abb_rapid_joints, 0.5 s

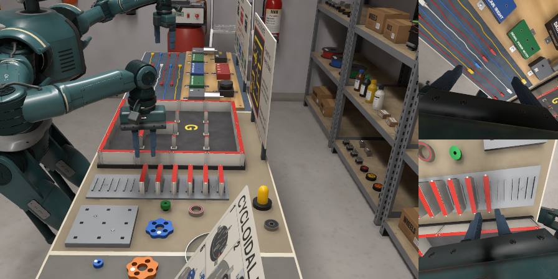R joints 83 75 -79 114 -90 94 -58, 395 -347 940, 0 1 -100, -99 -13 -1, 29. L joints 101 81 -81 103 -84 109 -122, 386 438 1037, 0 0 -100, 57 -82 0, 110. Torso joints 356. Base. Camera 532 -1289 1448, 3 89 -45, 100 -2 3
T_ROB_R: MoveAbsJ [83.4,74.7,-79.1,114.3,-89.6,94.4,-58.0], vmax, fine, tool0;
T_ROB_R: g_MoveTo 29.0;
T_ROB_L: MoveAbsJ [101.0,80.5,-81.2,102.7,-83.7,108.9,-121.6], vmax, fine, tool0;
T_ROB_L: g_MoveTo 110.0;
Set_torso [355.6];
Set_base [0.0,0.0,0.0];

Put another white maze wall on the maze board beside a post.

T_ROB_R: MoveAbsJ [80.7,78.5,-79.7,112.0,-91.1,91.2,-56.5], vmax, fine, tool0;
